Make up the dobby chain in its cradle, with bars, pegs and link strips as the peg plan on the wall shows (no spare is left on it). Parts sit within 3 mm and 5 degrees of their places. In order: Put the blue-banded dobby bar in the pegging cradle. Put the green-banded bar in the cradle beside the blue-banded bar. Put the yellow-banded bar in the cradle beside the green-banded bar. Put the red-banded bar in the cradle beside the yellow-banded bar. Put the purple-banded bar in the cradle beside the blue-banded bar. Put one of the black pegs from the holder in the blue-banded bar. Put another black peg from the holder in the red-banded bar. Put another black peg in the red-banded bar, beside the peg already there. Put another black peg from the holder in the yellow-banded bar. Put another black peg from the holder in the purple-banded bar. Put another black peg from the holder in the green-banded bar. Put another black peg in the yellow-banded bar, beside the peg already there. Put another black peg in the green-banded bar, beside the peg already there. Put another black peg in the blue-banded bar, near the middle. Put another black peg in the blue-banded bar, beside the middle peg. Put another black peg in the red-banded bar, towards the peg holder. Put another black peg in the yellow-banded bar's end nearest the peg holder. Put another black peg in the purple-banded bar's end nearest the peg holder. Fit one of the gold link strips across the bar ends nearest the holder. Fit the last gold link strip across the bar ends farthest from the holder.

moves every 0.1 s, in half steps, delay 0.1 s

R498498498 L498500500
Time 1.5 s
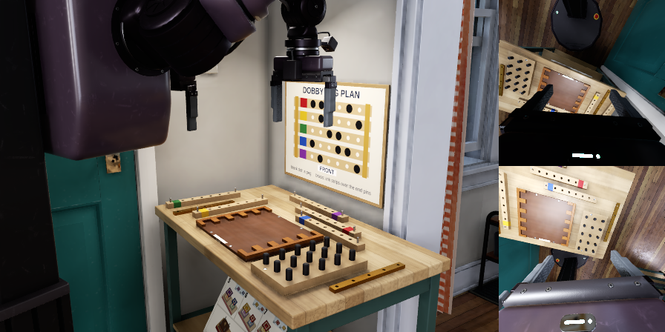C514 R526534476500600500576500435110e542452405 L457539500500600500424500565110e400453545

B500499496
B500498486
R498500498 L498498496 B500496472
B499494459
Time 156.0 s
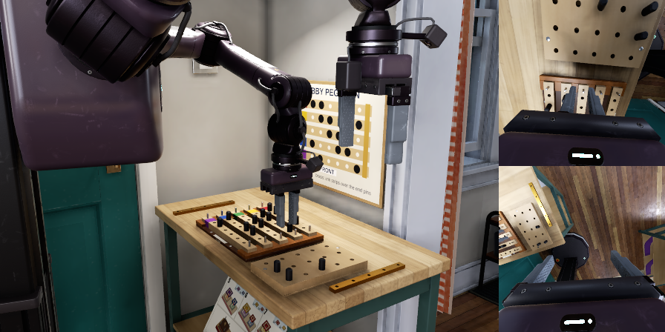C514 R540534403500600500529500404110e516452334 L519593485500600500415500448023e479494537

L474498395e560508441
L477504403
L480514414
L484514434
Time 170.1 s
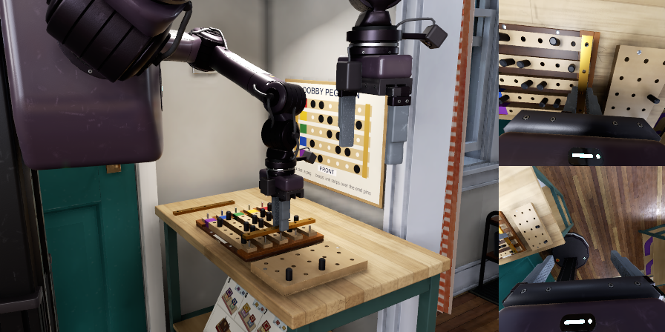C514 R540534403500600500529500404110e516451334 L517597494500600500552500414015e471496542

hold
L500498498
hold
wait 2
L498502500
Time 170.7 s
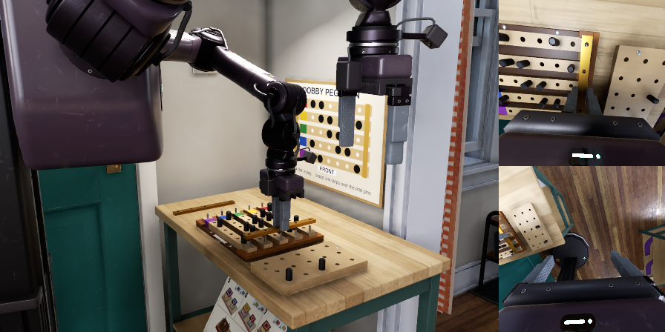C514 R540534403500600500529500404110e516451334 L517597494500600500552500414015e471496542

L498506500
L498508500
L498506500
L498506500
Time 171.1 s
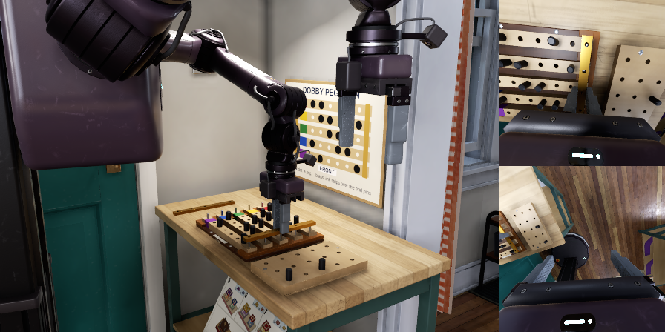C514 R540534403500600500529500404110e516451334 L517599494500600500552500414015e471497542

L498504500
hold
L498498498
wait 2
L498504500
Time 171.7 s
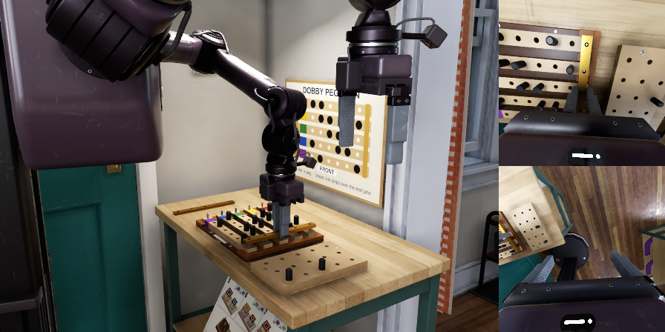C514 R540534403500600500529500404110e516451334 L517600494500600500552500414015e471498542

L498510500
L498510500
L498506500
L498502500
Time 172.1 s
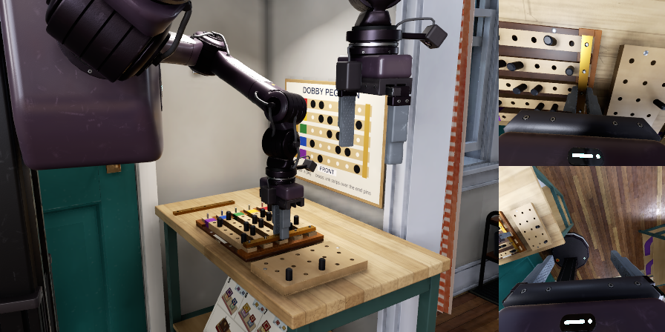C514 R540534403500600500529500404110e516451334 L517602494500600500551500414015e472499541

hold
hold
L498500500500500500510
L498500500500500500509
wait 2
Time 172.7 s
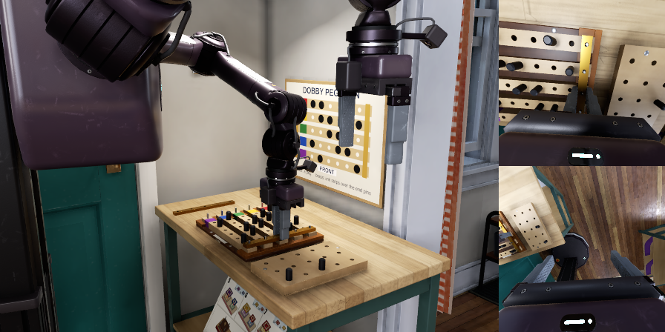C514 R540534403500600500529500404110e516451334 L517602494500600500552500414025e472499541

hold
hold
L498486500
L498464500
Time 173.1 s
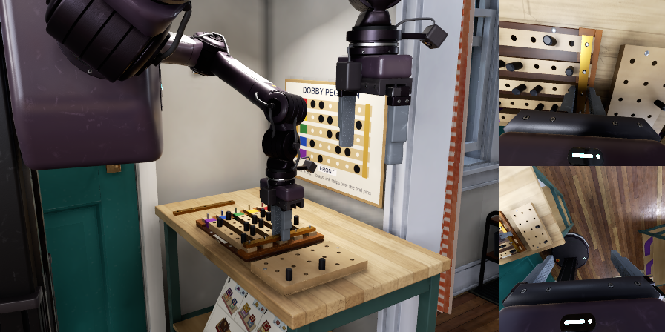C514 R540534403500600500529500404110e516451334 L517601494500600500551500414024e472498542

L493454505500500500504
L482460516e481474514
L471474535
L458488558
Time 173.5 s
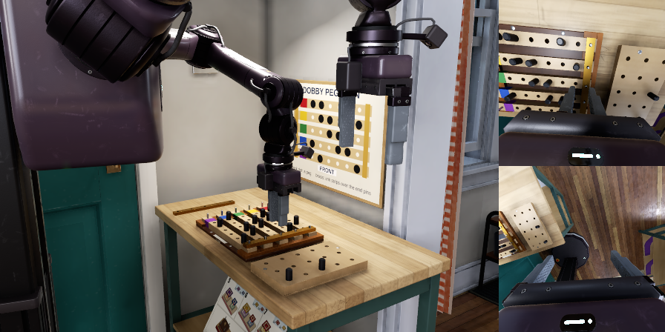C514 R540534403500600500529500404110e516452334 L514593498500600500551500414028e466493545

L447498573
L438500585
L433500588
L433500588
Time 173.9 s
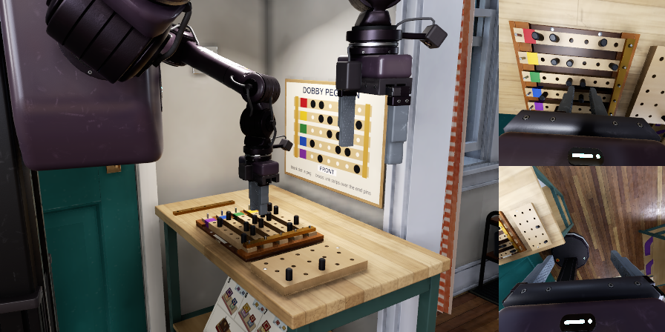C514 R540534403500600500529500404110e516452334 L501593516500600500551500414028e444493553

L435498588
L435498588
L436498586
L436498586
